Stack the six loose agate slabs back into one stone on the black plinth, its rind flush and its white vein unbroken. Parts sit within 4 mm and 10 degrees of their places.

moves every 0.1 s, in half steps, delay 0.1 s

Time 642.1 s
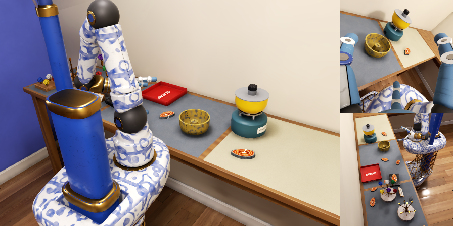C531 R471639520594529519521495402142t500418647i571541647m429541647e445552478

hold
R503500505503500503500t500506500i495497500m505497500
R508502512506502505500t500512500i490494500m510494500
R518506525511506512500t500511500i490494500m510494500
R528508539517508520500t500509499i491495499m509495499
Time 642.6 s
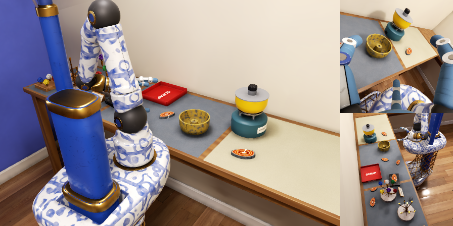C531 R472639522593530519521498402135t500425647i565538647m435538647e446552478

R539510550525510526500t500506500i491495500m509495500
R551514558531514531500t500505500i490495500m510495500
R561516555534518534500t500506500i490494500m510494500
R566516552536522535500t500507500i490494500m510494500
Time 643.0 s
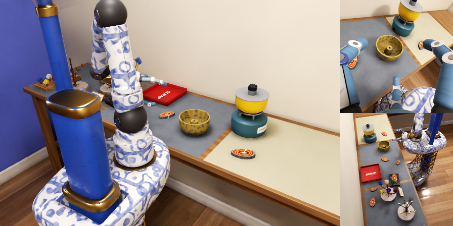C531 R482643533587546517507521403107t500436647i552530647m448530647e451551477

R571516543536524532500t500508500i496498500m504498500
R574518536536526532500t500508500i496498500m504498500
R576520524534528534500t500508500i497498500m503498500
R578520515534530531500t500498500
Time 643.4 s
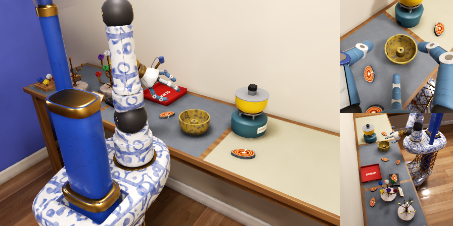C531 R497648542577563514480544413089t500446647i545526647m455526647e457551476

R579522505533532530500t500501500i492495499m508495499
R579526495531534528500t500502500i499500500m501500500
R578526487531536528500t500505500
R578528479530538527500t500501500i502501500m498501500
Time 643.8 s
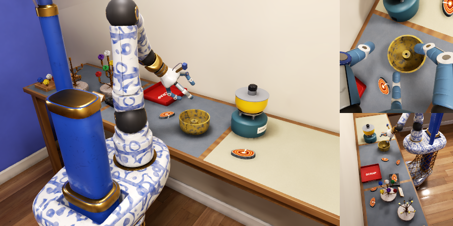C531 R513653542565575512449555434081t500448647i540523647m460523647e460551476

R577530470526538525500t500502500i502501500m498501500
R573532462526538522500
R568532455525540520500
R565532450523540519500
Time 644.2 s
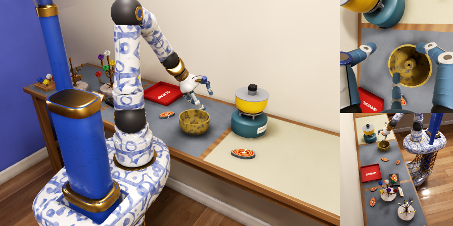C531 R529661535553584511424554464082t500450647i542525647m458525647e463551478

R564532444522540518500
R561532439520540517500
R556532435518542515500
R553532433518542513500
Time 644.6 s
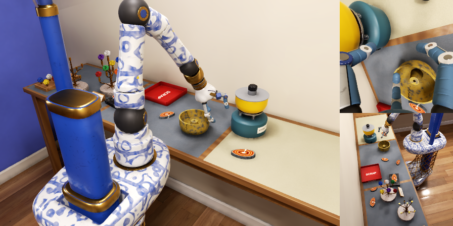C531 R542668523545589510411545499083t500450647i542525647m458525647e468552483

R550532427518542513500
R545532423518542513500
R545528421518542510500
R542526418518542507500
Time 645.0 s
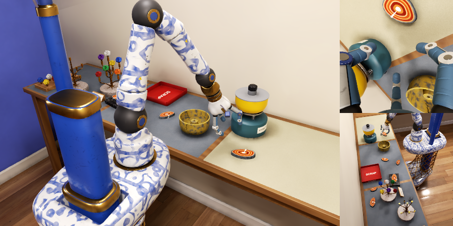C531 R552675507539592509412535533083t500450647i542525647m458525647e478554483

R535524423516540506500
R528520432513534506500
R519512448510526503500
R511508465506516502500
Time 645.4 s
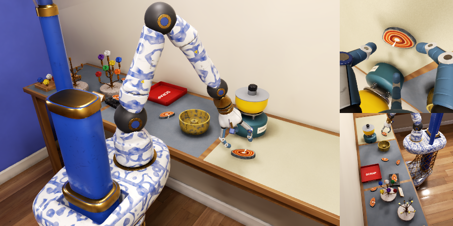C531 R559680492538592508424526560083t500450647i542525647m458525647e488556477

R505504481504508501500
R504500493
hold
hold
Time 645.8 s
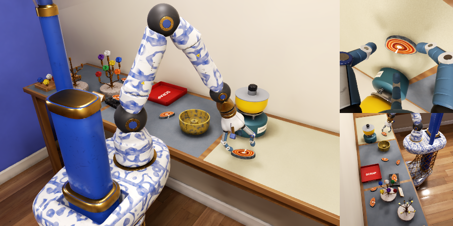C531 R560681488538592509427523564083t500450647i542525647m458525647e490556473

R502500501499500502500
R503504500498500506500
R506508499498500512500
R513516503495500522500
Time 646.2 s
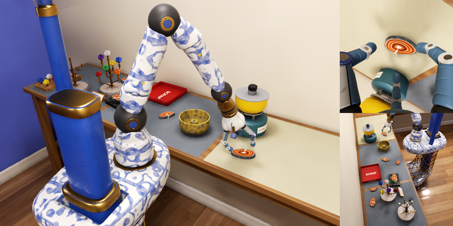C531 R561681488536593508427523564083t500450647i542525647m458525647e491557474

R519526505490500534500
R523536506490502541500
R525544505491502542500t500503500i498498500m502498500
R517544504494500529500t500505500i496497500m504497500e566550526
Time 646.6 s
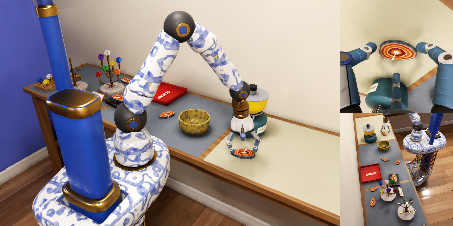C531 R564688489510600502423506564083t500451647i542525647m458525647e502563478

R507542504496500515500t500505500
R502530501t500505500i496498500m504498500
R500518500t500503499i496498499m504498499
R500508500t500507499i491495499m509495499
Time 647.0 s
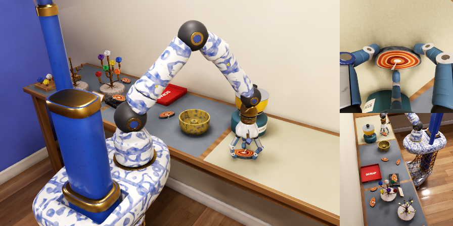C531 R566696489499600499423500564072t500457647i538522647m462522647e513571482

Rt500504500i496498500m504498500
Rt500508501i494497501m506497501
Rt500501500i499500500m501500500
Rt500503499i494497499m506496499
